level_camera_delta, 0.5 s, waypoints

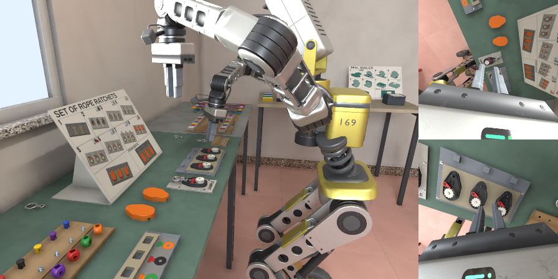R 5 335 1053, -17 98 -6, -35 0 94, 18. L -90 111 730, 0 100 0, -73 0 69, 18. Base. Camera 425, 0 31 95, 100 0 0

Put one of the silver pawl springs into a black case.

R544521640498557521500 L500500500500500500500 B500500500
